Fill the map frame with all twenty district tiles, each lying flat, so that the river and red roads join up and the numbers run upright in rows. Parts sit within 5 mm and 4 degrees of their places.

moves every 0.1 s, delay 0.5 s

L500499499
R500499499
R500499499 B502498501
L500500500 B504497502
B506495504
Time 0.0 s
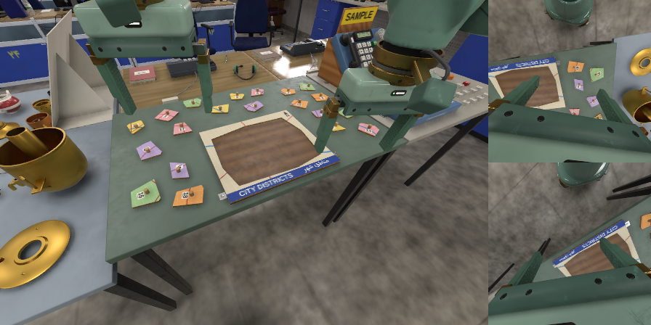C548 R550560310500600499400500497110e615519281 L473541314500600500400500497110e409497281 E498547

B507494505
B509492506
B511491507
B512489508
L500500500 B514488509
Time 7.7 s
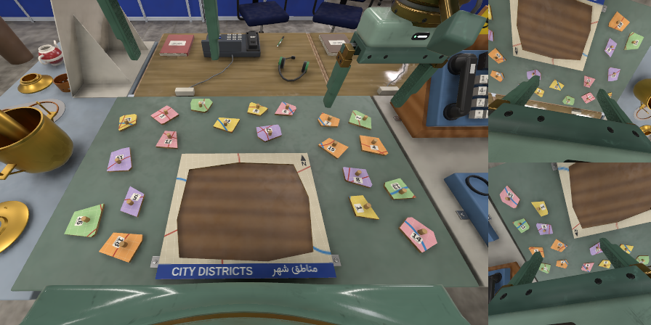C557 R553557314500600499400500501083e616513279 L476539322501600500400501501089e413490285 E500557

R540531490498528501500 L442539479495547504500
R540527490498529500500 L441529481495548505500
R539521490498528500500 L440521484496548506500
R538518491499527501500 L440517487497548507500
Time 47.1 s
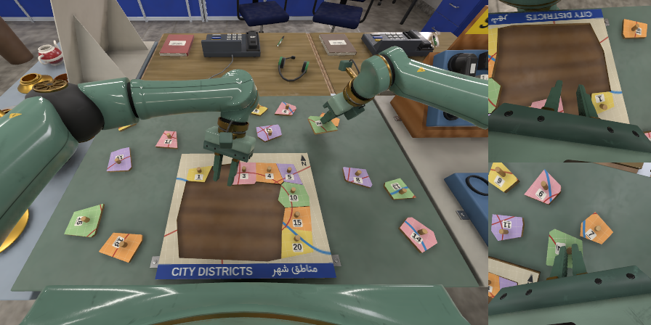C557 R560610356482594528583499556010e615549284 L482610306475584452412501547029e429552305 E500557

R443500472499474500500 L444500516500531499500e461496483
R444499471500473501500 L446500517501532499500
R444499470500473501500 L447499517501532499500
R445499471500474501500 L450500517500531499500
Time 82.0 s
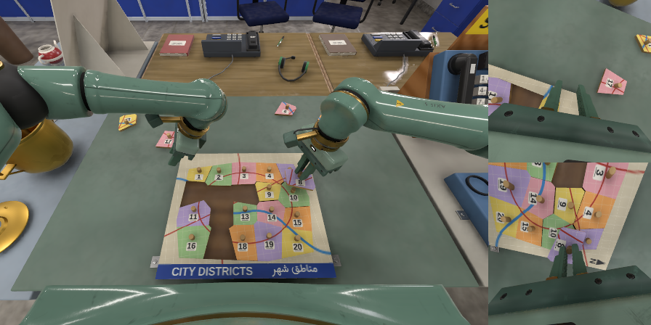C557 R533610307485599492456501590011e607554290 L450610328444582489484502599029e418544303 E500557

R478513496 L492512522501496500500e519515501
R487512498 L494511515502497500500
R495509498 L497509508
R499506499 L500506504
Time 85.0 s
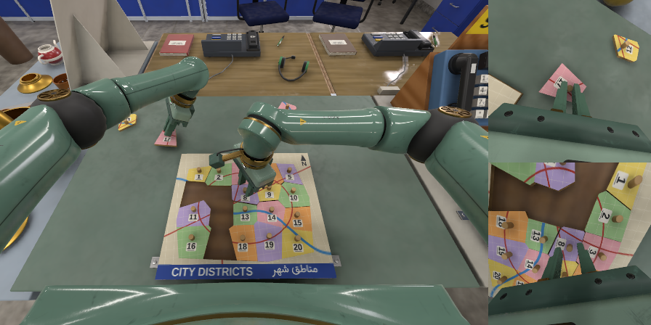C557 R502616302486599491450501587029e582560300 L438617353446582479466501594011e431555304 E500557

R521500556501533506500 L518500470
R522500557501533506500 L524500457
R524499559502534506500 L530500446499498500500
R526499559503534505500 L534500441
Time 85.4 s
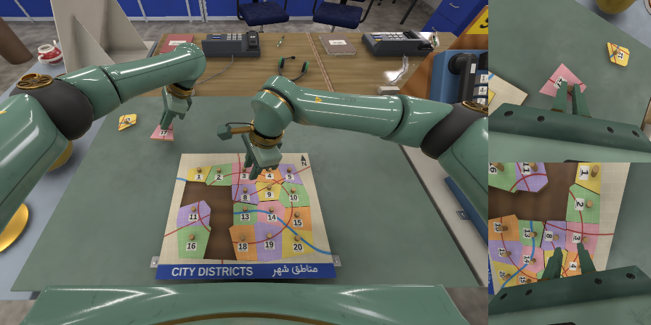C557 R506610313480598493473501596029e588558299 L438610353446582479466501594011e429551305 E500557

R527499560504534505500e496508499 L536500439
R528500561504534505500 L536500438498498499500
R530500560505533504500 L536500439e515494503
R530499558506532503500 L536499439499498500500e522497504
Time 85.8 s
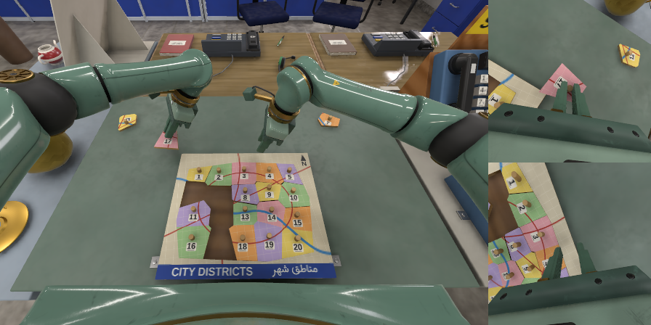C557 R516610339470595506525501597029e593561295 L447610340446582481466500594011e422545304 E500557

R528500550506528503500 L536499439
R525502542505524502500 L536500441499498500500
R520506533504519501500 L534500444
R514510523504514500500 L531500448e534505500
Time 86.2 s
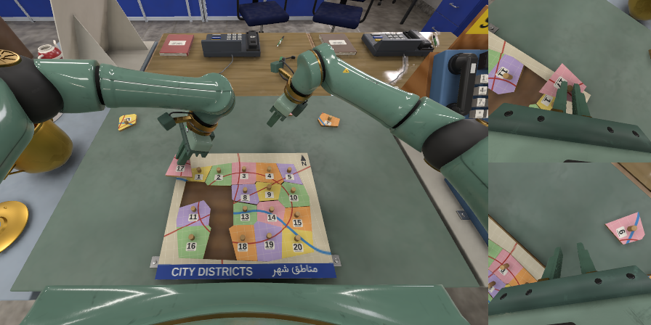C557 R526610361471593522563502578029e591563296 L460610318446582480464500593011e424541305 E500557

R508511513503508499500 L526504457500499499500e529510499
R503509506e496499501 L521509466e525513498
R500506502501501500500 L514512477
R500503501 L509512486
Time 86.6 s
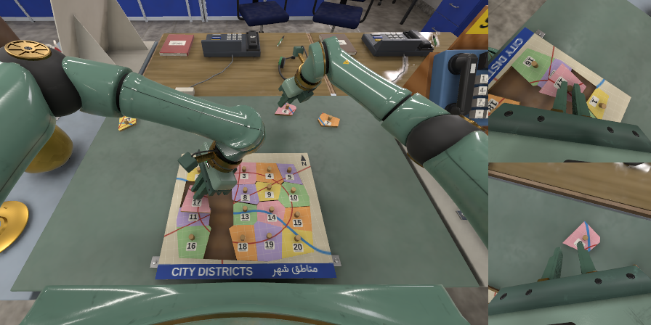C557 R538611383479590538589502546029e585563298 L474610293446582479463500593011e435540307 E500557

R499502499 L504509493
L502506497500499500500
L500503500
L500501500
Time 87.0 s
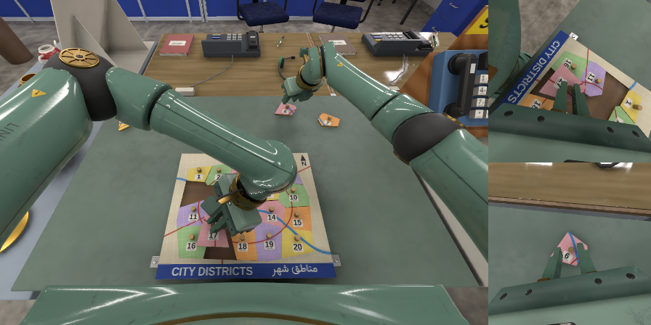C557 R542616389484589543594500534029e580563299 L486612274447582478462500592011e450544306 E500557

hold
hold
R500501499
R500503499 L501501500500500499500
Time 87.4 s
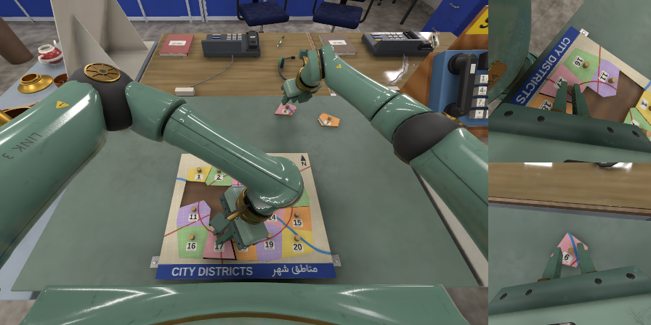C557 R542616390484589543594501533029e580563299 L488616271447582478461500592011e452547306 E500557

R500506499 L501504500
R500507499 L500507499
R500507499501499500500 L500507498
R500507499 L500505498
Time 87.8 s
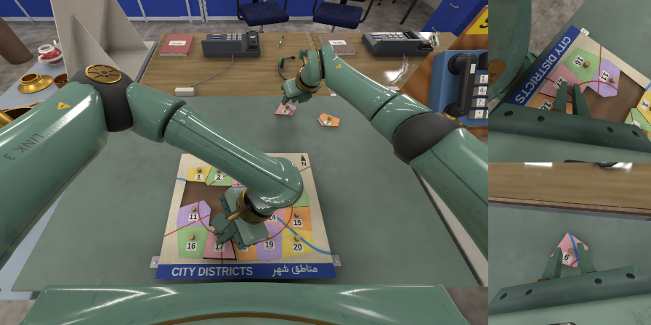C557 R542616390484589543594501533029e580563299 L488616272447582477461500592011e452547306 E500557

R500505499500500500500 L500503498
R499503500500500500471 L500502499500500500518
hold
hold
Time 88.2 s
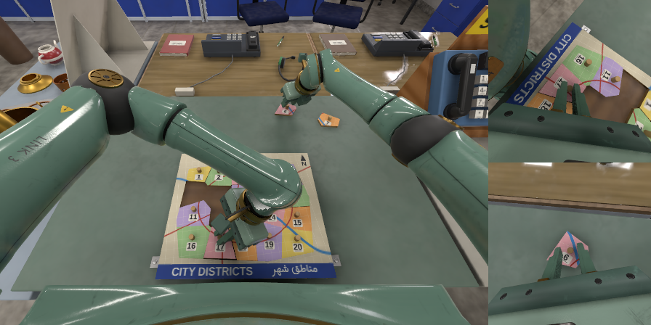C557 R542619389484589544594500534029e580565299 L488619271447582477461500592011e451549305 E500557

hold
R501498499 L500498499
R500490499 L499489499
R499479499 L498479501500501500500
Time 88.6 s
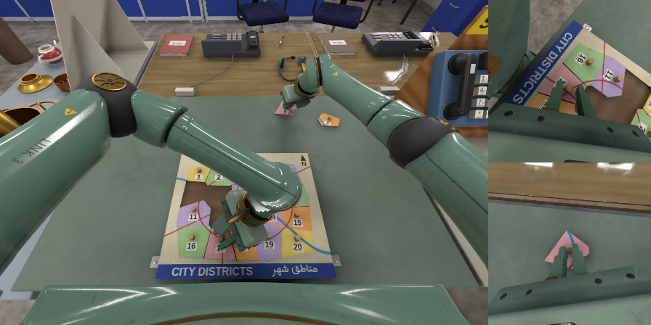C557 R542621389484588544594500534011e579565299 L488620271447582477461500592029e452549305 E500557

R494475494 L493476507500504499500e491482503
R490477488500499500500 L486479515500507499500e483485503
R482484479500497500500 L476488527501512498500
R474490471499495500500 L467495537501516496500
R469497465499495500500 L462500543501520495500
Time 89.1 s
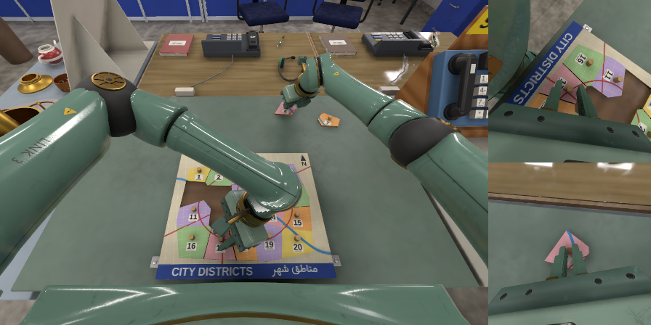C557 R542619389484588544594500534011e580564299 L488617271447582477461500592029e451546306 E500557

R466498463500495500500 L459500547501522495500e445507494
R465500461500494500500e506499498 L460500548501523495500e443513488
R466500461499494500500e503497500 L460500548501523495500e442517482
R466499461499494501500e499498501 L461500547500523495500e444521477
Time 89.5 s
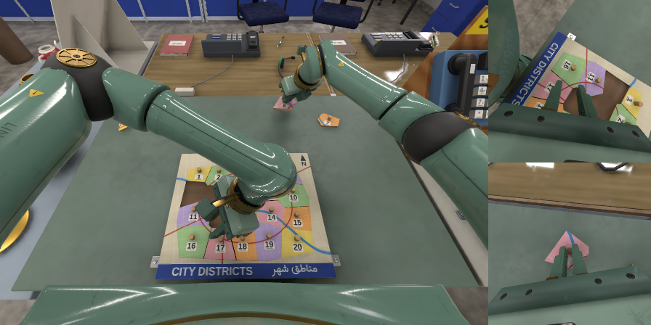C557 R536611383483588544593500536011e586563298 L480610280448584485474501596029e440541307 E500557

R465500461499494501500e497496503 L463500546500523495500e449527472
R465500461499494500500e494495504 L464500546500523495500
R465500460499494500500e490497505 L463500546500523495500
R465499461500494500500e488493507 L462499545500523495500
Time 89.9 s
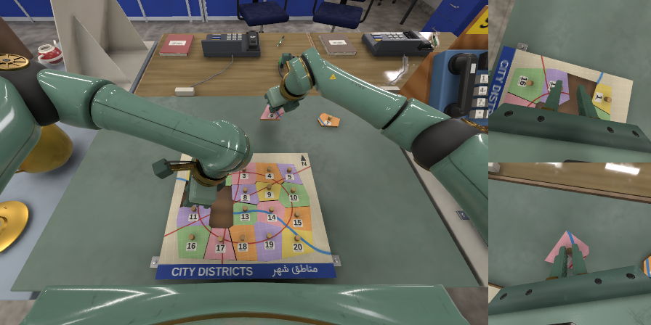C557 R525610370481588543591499542011e588564296 L466610297452588499500501600029e422544304 E500557

R466499461500494500500e485491508 L462499544499523496500
R466500461500495500500e482488509 L462499543499523496500
R466500460499495500500e479490508 L463499542499523496500
R466499461499494500500e476487509 L463499542498523497500
